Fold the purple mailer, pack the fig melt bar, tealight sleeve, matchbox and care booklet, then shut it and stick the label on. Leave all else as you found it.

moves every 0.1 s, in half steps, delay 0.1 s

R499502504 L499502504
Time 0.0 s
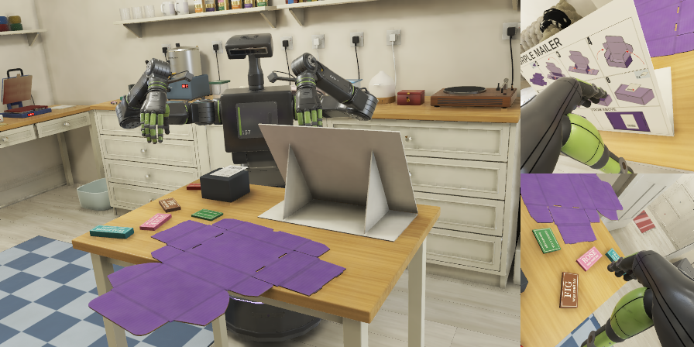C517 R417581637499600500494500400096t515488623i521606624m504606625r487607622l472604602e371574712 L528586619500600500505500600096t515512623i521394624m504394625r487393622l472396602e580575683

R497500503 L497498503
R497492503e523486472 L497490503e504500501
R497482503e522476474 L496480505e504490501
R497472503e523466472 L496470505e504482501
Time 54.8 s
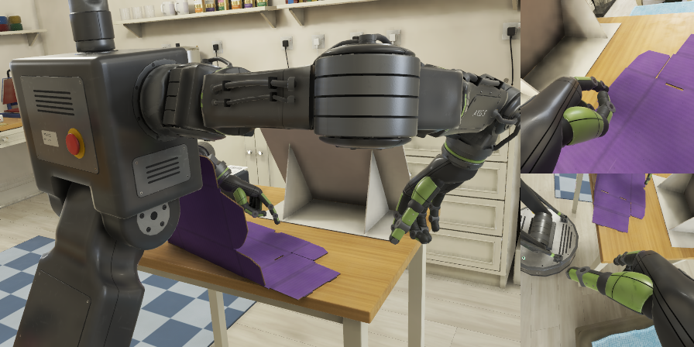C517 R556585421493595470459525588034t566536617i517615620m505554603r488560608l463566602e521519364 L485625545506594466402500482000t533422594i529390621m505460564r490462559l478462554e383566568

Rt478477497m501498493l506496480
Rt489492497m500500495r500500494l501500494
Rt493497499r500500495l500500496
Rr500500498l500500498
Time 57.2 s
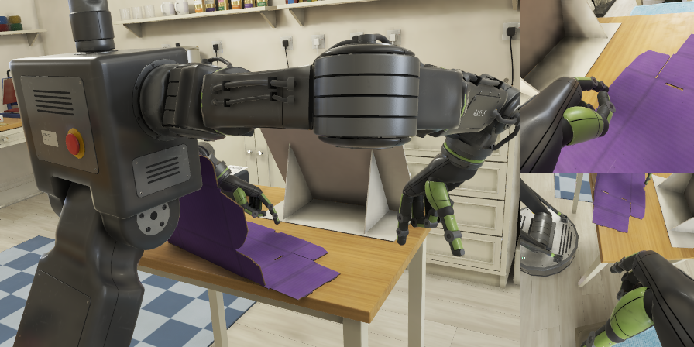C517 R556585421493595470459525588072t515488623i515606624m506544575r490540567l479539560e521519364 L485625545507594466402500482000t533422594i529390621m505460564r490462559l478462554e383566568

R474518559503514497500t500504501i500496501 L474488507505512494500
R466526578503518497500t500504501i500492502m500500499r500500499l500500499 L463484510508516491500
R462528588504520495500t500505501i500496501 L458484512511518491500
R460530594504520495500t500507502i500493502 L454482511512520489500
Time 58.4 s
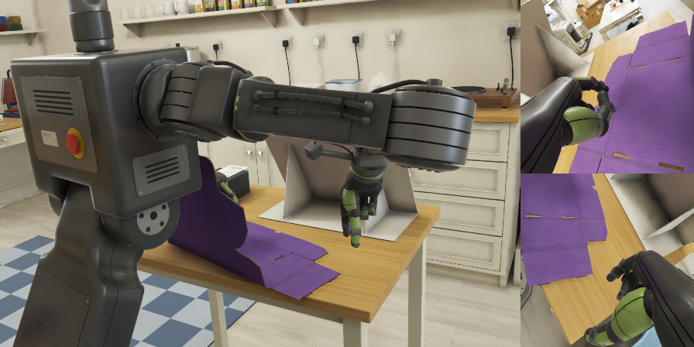C517 R535605476491597479500521598049t515502625i515590626m506544573r490541565l479539560e543533387 L463616549518597483406521525000t533422594i529390621m505460564r490462559l478462554e361553568

R461532590504522495500t500507500i500493500m501500500r500500499l500500499 L478500486512522486500
R462530591505522494500t501523499i502478499m500500497r500500497l500500498 L482506485513520488500
R462532591504522495500t500502497i500496492m500500501r499500500l499500500 L484510484513520488500
R464530593504522495500t500498492r500500501l500500501 L488514480513520488500
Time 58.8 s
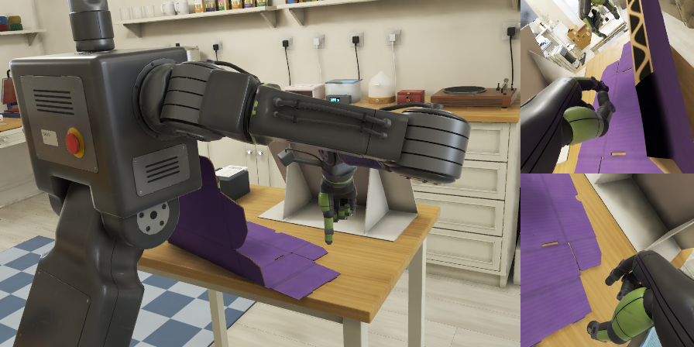C517 R527613496492598483516518597029t515516624i516576625m506544572r490540564l479539559e550543406 L459617547525596489413527542000t533422594i529390621m505460564r490462559l478462554e357552566

R464532593504522495500i499508492m500500502 L490520478513520488500
R462532591505522494500t500499493i500501494r500500501 L494522476513520488500
R462532591505522494500t500505498i500496499m500500499r499500500l500500499 L497526476513520488500
R465530591504520495500t500516497i501486497m500500497r500500498l500500498e471542603 L499528476513520488500
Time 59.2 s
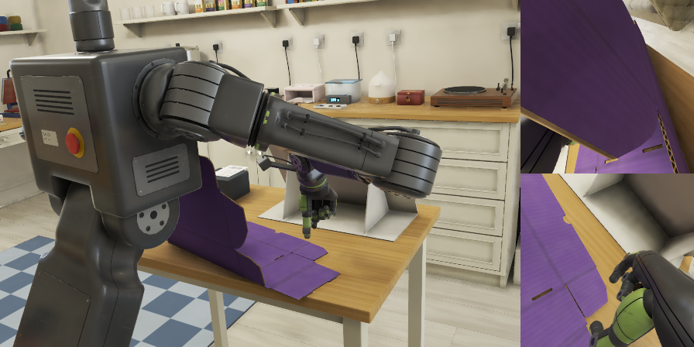C517 R519620517493599487532515593037t516510616i515582614m506544574r490540566l479539560e549556429 L458622542533594494423530557000t533422594i529390621m505460564r490462559l478462554e356555564

R464530590504520495500t500504492i500497494m500500501r500501500l501500500 L501530474513520488500
R467526582504518495500i500501493m500500501r500500501l500500501 L501526477511516491500
R473522563504516495500t501496494i500505496l500500501 L500520484508512494500
R486512535t500500501i500499500m500500499r500500499 L501510490
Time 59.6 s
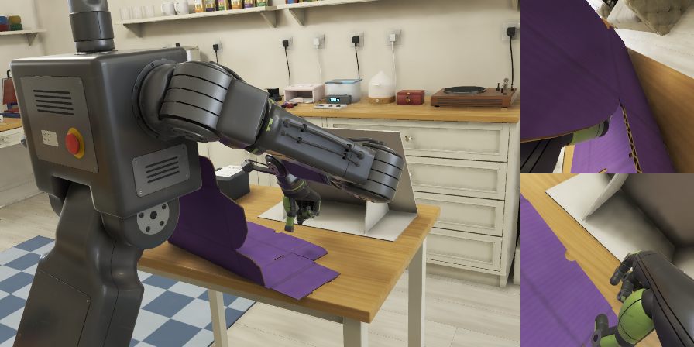C517 R512627536494599490546512588029t515517608i516577608m506544574r490540566l479539560e542565450 L458628538540592497434531569000t533422594i529390621m505460564r490462559l478462554e357560562

Rt500500499i500500499m500500501r500501500 L501502493501502498500
Ri500501499m500500501r500500501
Rr500500501 L500496497
R500498497i500501500
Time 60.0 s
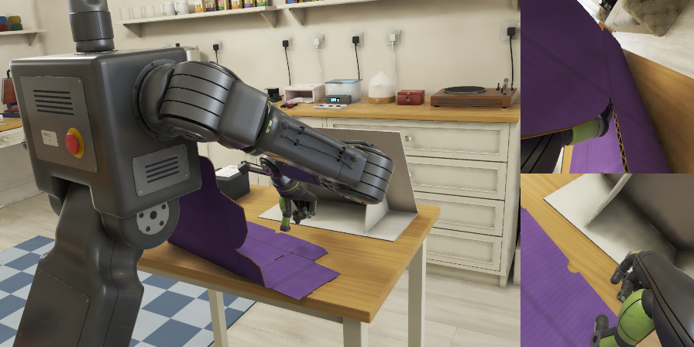C517 R511628539495599491548510587029t516516607i516578607m506544575r490540566l478539560e539567455 L458629537541591497436531570000t533422594i529390621m505460564r490462559l478462554e357561562

Rm500500499
R500498497
R501498496
hold
hold
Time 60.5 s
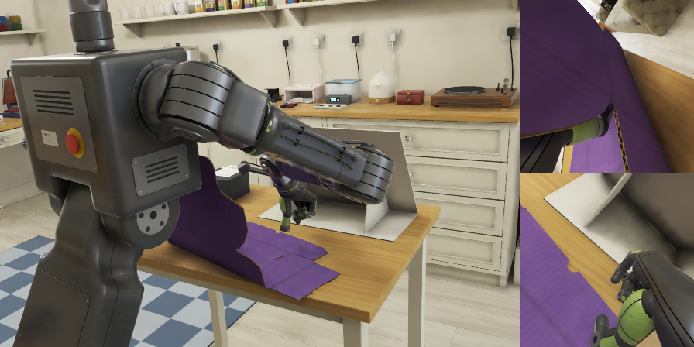C517 R511628539495599491548510587029t516516607i516578607m506544574r490540566l478539560e539567455 L458629537541591497436531570000t533422594i529390621m505460564r490462559l478462554e357561562

hold
R498512499 L501516498
R494526500 L503532497500502500500
R494530500 L503534497
R496526499 L500526497
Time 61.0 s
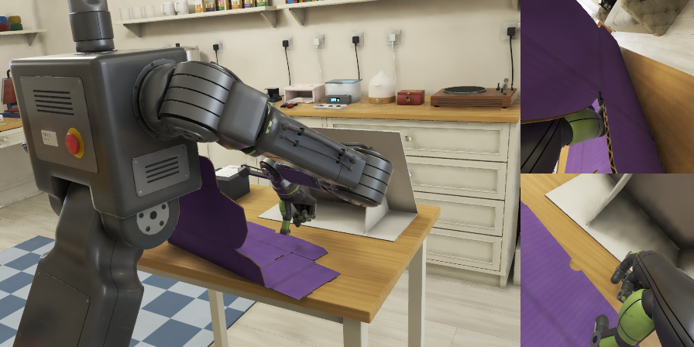C517 R510631539495599491548510587029t516516607i516578607m506544574r490540566l478539560e538568455 L458633537541591497436531571000t533422594i529390621m505460564r490462559l478462554e358564561

R498522499 L500524497e508510499
R498518499e496502505 L501522496
R501510498 L500516497
L500512497503500503500i501504502
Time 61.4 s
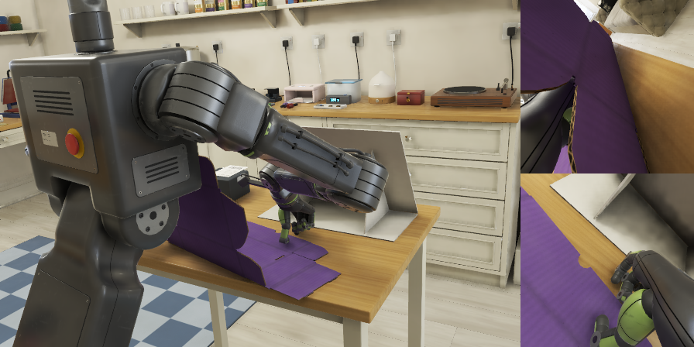C517 R510636540495599491548510587029t516516607i516578607m506544574r490540566l478539560e536570455 L458637537542591496437532571000t533422594i528386620m505460564r490462559l478462554e359566560

L500510497t500501501i502506502
Lt500502502
Ri499501502 Li502508503
R498500496i499502502 L498512499i503507503
Lt500502502
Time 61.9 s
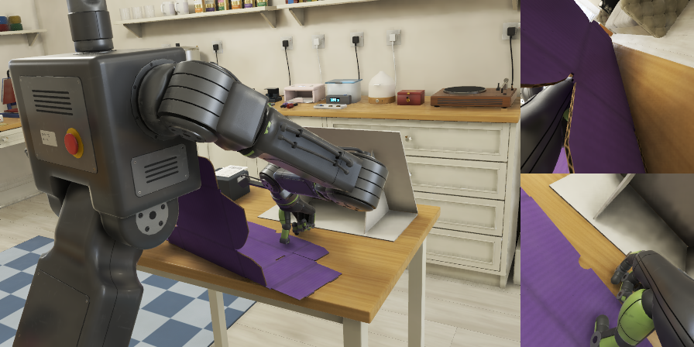C517 R510636540496600491548510587029t516516607i516577606m506544574r490540566l478539560e536570455 L459638537542591496437533571000t533421593i528386620m505460564r490462559l478462554e359567560

R492500491i499502502 Li503509503
R487500484 Lt500503503i503510504
R484502481 Li503510504
R484504481i500500501 Li503511504
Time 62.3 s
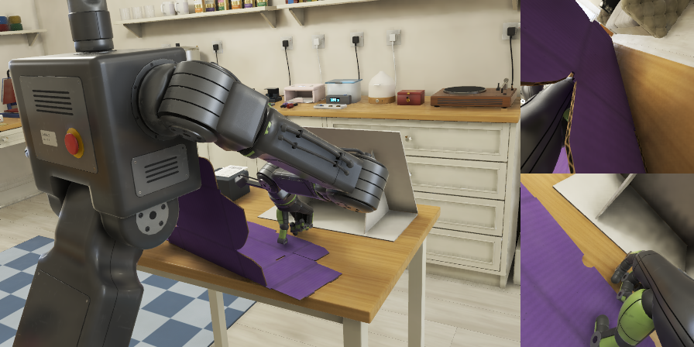C517 R508636538496600492548509587030t516516607i516579608m506544574r490540566l478539560e536570455 L459638537542591495437533570000t533421593i528386620m505460564r490462559l478462554e359567560

Lt500503503
R496504492 Lt500503503i502512504
R498502493i500498500 L496514499t500503503i502512504
R498498493i500497500 Li502513504
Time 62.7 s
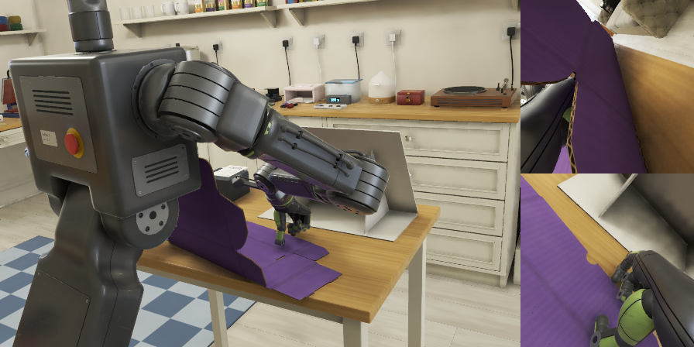C517 R507635537496600492548509587031t516516607i515581608m506544574r490540566l478539560e536571454 L459637537542590495437533570000t533422594i529387620m505460564r490462559l478462554e359567560

R498496493 Lt500503503
R500494497i500495500 Li502514504
R506496502496500505500i501495499 Lt500502503
R512496510495500506500i501494499 Li502514504
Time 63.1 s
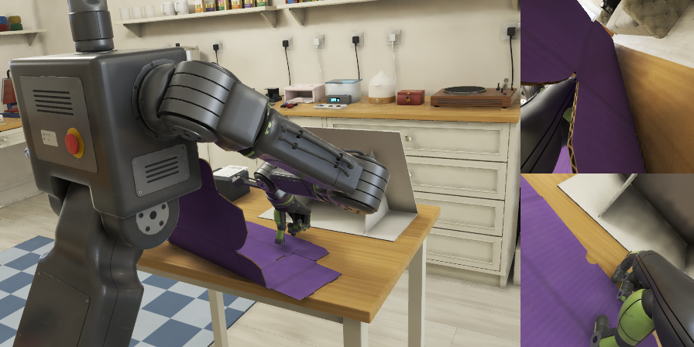C517 R507635537495599491548510587030t516516607i515580609m506544574r490540566l478539560e537571454 L459637537542590495437533570000t533422594i529388620m505460564r490462559l478462554e359567560

R515496513496500505500 Lt500502503i502514504
R515496513497500503500i500500499
R509502505i500502500 Li502515504
R501506498499500502500
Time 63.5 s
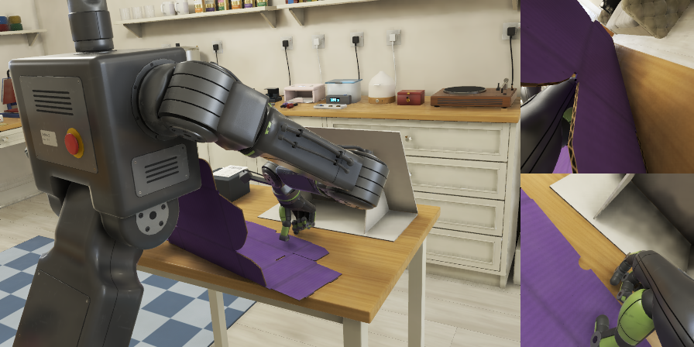C517 R510635540492599488548515587028t516516607i516576607m506544574r490540566l478539560e537569456 L459637537542590495437533570000t533423595i529388621m505460564r490462559l478462554e359567560

R494504492 Lt500501502i502515505
R489500488i500501500 Li501516505
R488500487 Lt500501501
R489500488
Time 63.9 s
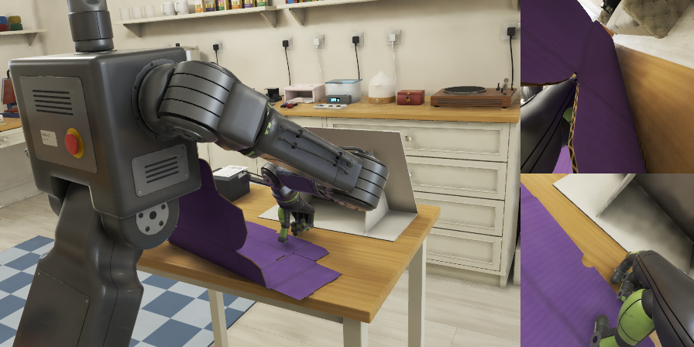C517 R508635538491599487548515587029t516516607i516578607m506544574r490540566l478539560e536570455 L459637537542590495437533570000t533422596i529389621m505460564r490462559l478462554e359567560

R492500491 Li501517505
R494500492
Lt500501500
R497500495i500498500
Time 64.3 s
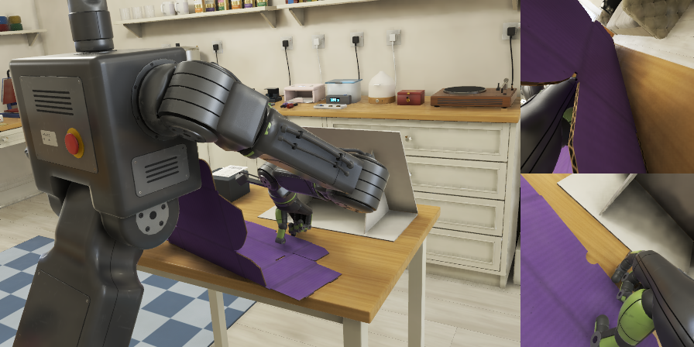C517 R507635537491599488548515587031t516516607i516580607m506544574r490540566l478539560e536570455 L459637537543590495437534570000t533423595i529389621m505460564r490462559l478462554e359567560

R498496496496500505500 Li501517504
R498490496491500508500i500497500
R498484499487500512500i500496500 Li501518504
R500482500487500515500i500495500e508478515 Li501518505
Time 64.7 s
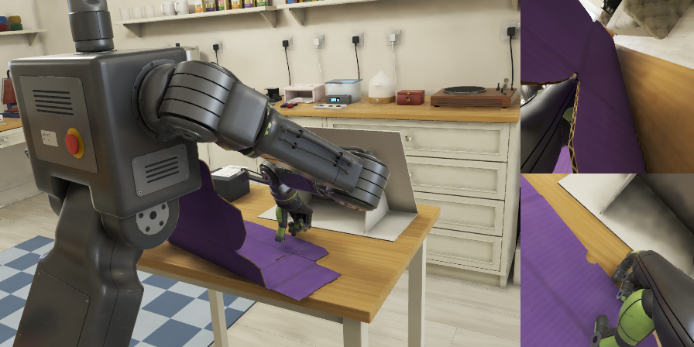C517 R507634537487598483547521586031t516516607i515581608m506544574r490540566l478539560e537570455 L459637537543590495437534570000t533423595i529389621m505460564r490462559l478462554e359567560

R498486499491500511500i500494499e507484511 Lt500500501
Ri501493499 Lt500499500
Li500518505
Ri501493498
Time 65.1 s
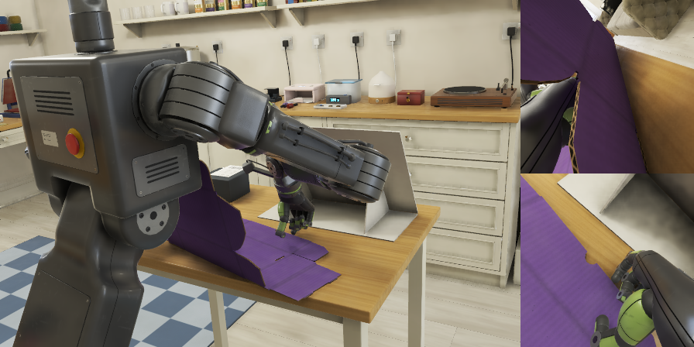C517 R507632537482596478546528584031t516516607i515581609m506544574r490540566l478539560e538567457 L459637537543590494437534570000t533422595i530389621m505460564r490462559l478462554e359567560

R497496497499498502500i501492498
R496490499492498501500 L496514502i500519505
R493482499483498501500i501492498
R490474497479498503500 L495514503i499519505
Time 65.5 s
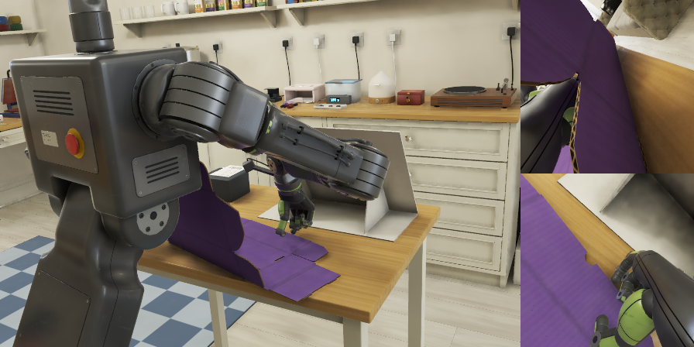C517 R507631536482595473546532583030t516516607i516579608m506544574r490540566l478539560e538566458 L459637536543590494438534570000t533422595i530390621m505460564r490462559l478462554e359567559

R485468493481498505500 L495514503
R485462487i500501500
R481462479i499505501
R473466472507500495500
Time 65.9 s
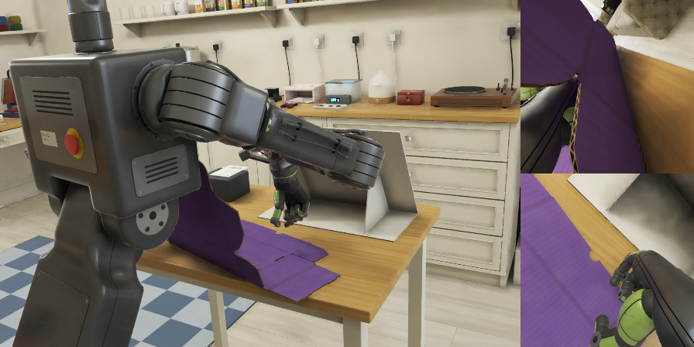C517 R503624534480591463544542579027t516516607i517574607m506544574r490540566l478539560e537563463 L459637536543590495437534570000t533422595i529390621m505460564r490462559l478462554e359567560

R467474467514500493500
R464484462515500492500 Li499518504
R464490462514500493500
R463496463512498495500
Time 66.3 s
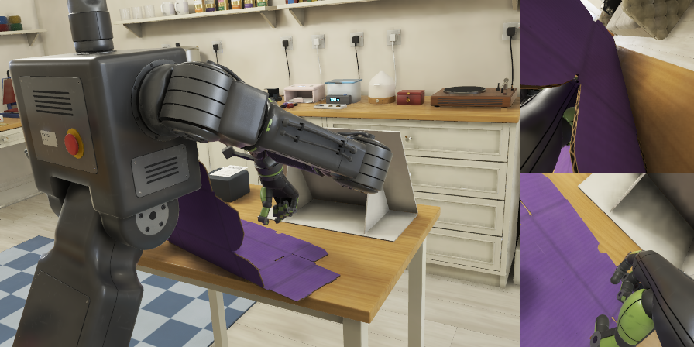C517 R496619527485595473547530583029t516516607i516577607m506544574r490540566l478539560e539564458 L459637536543590494437534570000t533422595i529391622m505460564r490462559l478462554e359567560

R463502463508498496500e500510487 Li499517504
R464510465503500497500e495512493
R467516467e491516495
R469524469500500500500e491520492 Li500516504
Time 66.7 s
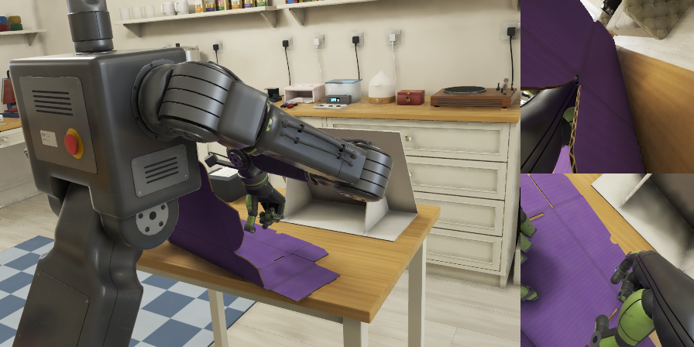C517 R489621520488597477547526584029t516516607i516577607m506544574r490540566l478539560e539566456 L459637536543590494437534570000t533422595i528391622m505460564r490462559l478462554e359567560

R475526474
R484516484
hold
hold
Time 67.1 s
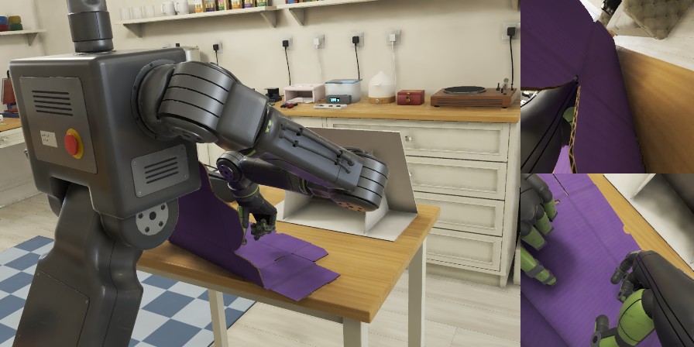C517 R484625516488597477547526584029t516516607i516577607m506544574r490540566l478539560e537570455 L459637536543590495437534570000t533422595i528391622m505460564r490462559l478462554e359567560

R501500498
Li500515504
Li501515504
hold
hold
hold
R501500498 Li501515504
hold
Li501514504
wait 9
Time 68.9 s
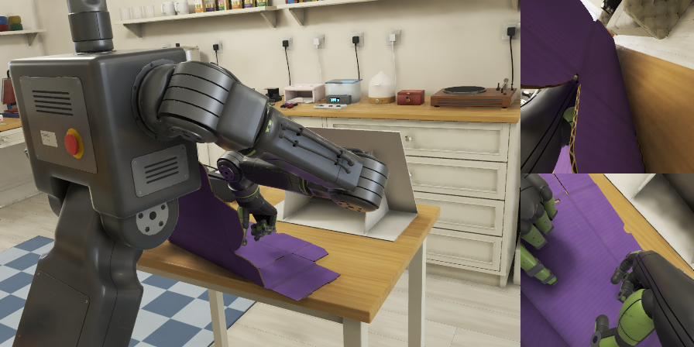C517 R484625516488597477547526584029t516516607i516578607m506544574r490540566l478539560e537570454 L459637537543590495437534570000t533422595i528390621m505460564r490462559l478462554e359567560

Li502514504
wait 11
Li501515504
hold
hold
hold
hold
hold
hold
hold
hold
hold
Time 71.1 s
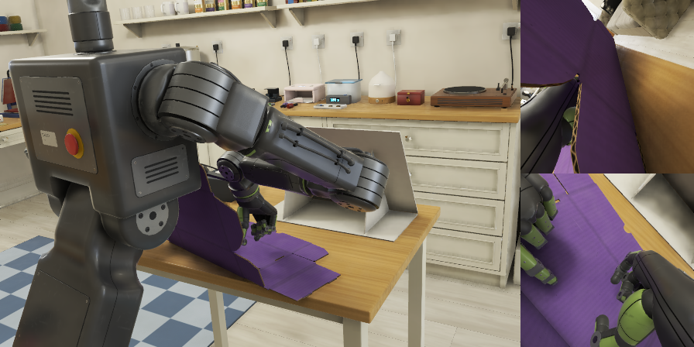C517 R484625516488597477547526584029t516516607i516577607m506544574r490540566l478539560e537570455 L459637537543590495437534570000t533422595i529390621m505460564r490462559l478462554e359567560

hold
R514484509
R526470522
R535470532 L496512502
R540476536499500502500
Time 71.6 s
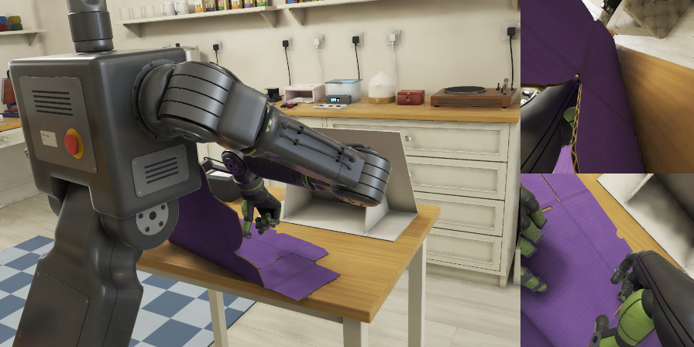C517 R488622519488597477547526584029t516516607i516577607m506544574r490540566l478539560e538568455 L459637537543590495437534570000t533422595i529390621m505460564r490462559l478462554e359567560

R541470532496500502500
R536460522496500502500
R529448509e517464504
R520442498499500502500
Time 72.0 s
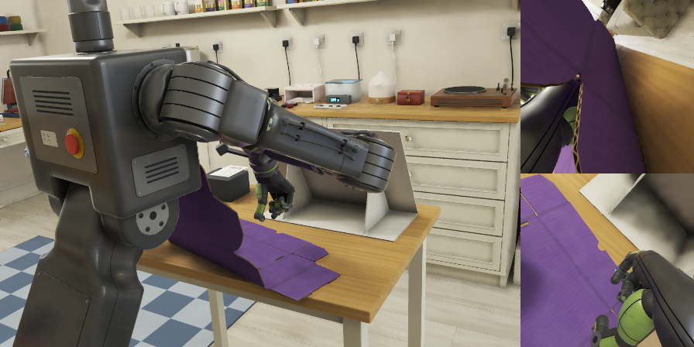C517 R496615526486596475547529584029t516516607i516578607m506544574r490540566l478539560e540563457 L459637537543590495437534570000t533422595i529390621m505460564r490462559l478462554e359567560

R511460496
R503486497500500500500
Li501514504
hold
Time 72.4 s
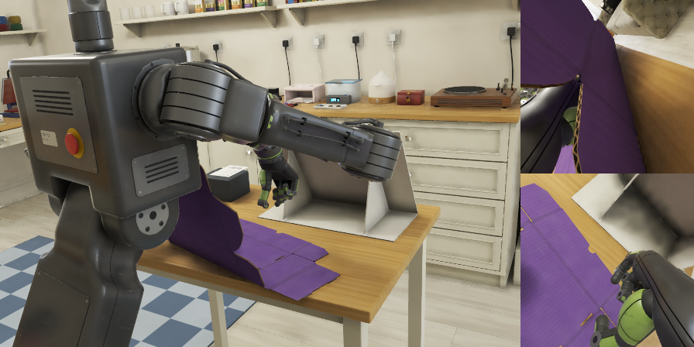C517 R498608526486596474547529583029t516516607i516578607m506544574r490540566l478539560e543558457 L459637537543590495437533570000t533422595i529390621m505460564r490462559l478462554e359567560

R503504500
R514526512505500497500
R527550528512500495500
R536568538515502492500
R541578542518502491500
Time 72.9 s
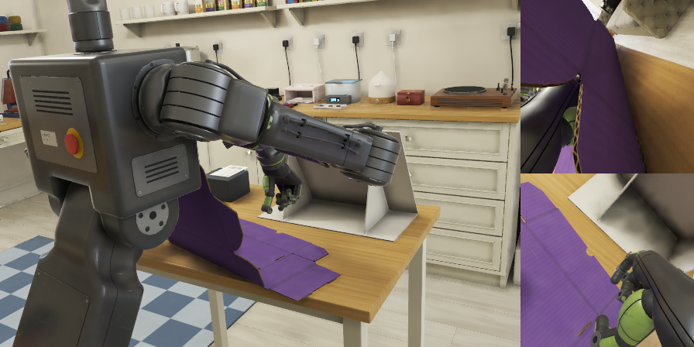C517 R501614529488597478547525585029t516516607i516578607m506544574r490540566l478539560e542560456 L459637537543590495437533570000t533422595i529390621m505460564r490462559l478462554e359567560

R537574539518502491500e485528496
R531562531515502492500e487522500 Li500514504
R517534517509502495500
R505510504
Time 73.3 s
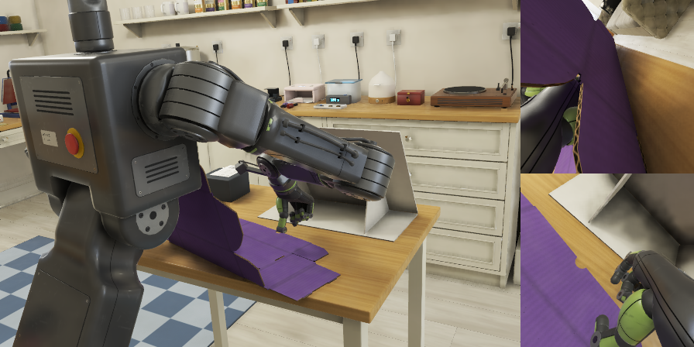C517 R509629538494599489549513586029t516516607i516578607m506544574r490540566l478539560e539566455 L459637537542590495437533570000t533422595i529390621m505460564r490462559l478462554e359567560

hold
hold
hold
hold
R500512497 Li501514504
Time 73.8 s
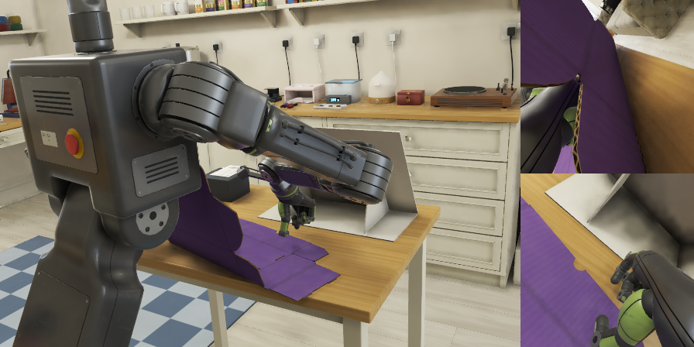C517 R510631538495599491550511586029t516516607i516578607m506544574r490540566l478539560e539567455 L459637537542590495437533570000t533422595i529390621m505460564r490462559l478462554e359567560

R498526499
R498528499
R500520497
R500510497
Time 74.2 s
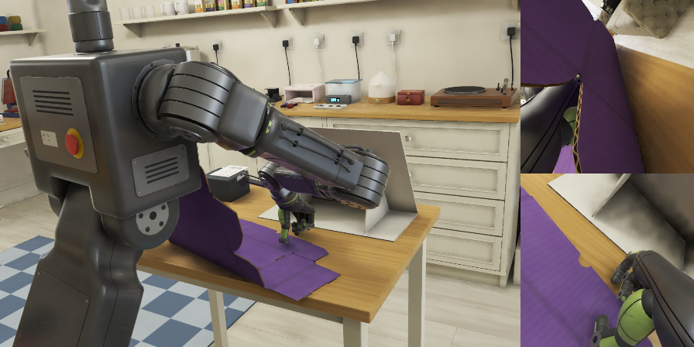C517 R510636539495599491550510586029t516516607i516577607m506544574r490540566l478539560e537569455 L459637537542590495437533570000t533422595i529390621m505460564r490462559l478462554e359567560

Ri500501501
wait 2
R498502496
R498498496i499502502
R492498491
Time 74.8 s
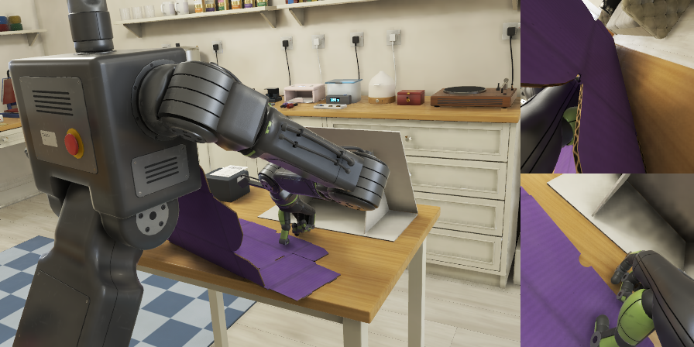C517 R510636539495599491550510586029t516516607i516577607m506544574r490540566l478539560e537570455 L459637537542590495437533570000t533422595i529390621m505460564r490462559l478462554e359567560

R487500484
R484502481i500501501
R486502483
R489502488
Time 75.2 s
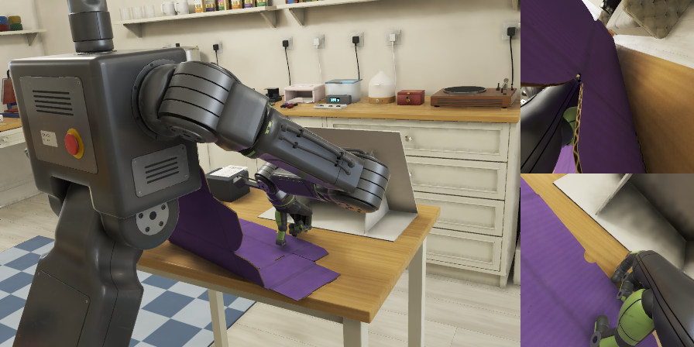C517 R507635536495600491550510586031t516516607i516580608m506544574r490540566l478539560e537570454 L459637537543590495437533570000t533422595i529390621m505460564r490462559l478462554e359567560

Ri500497501
R495502493
R495498493i501495500
R495496493i501494499
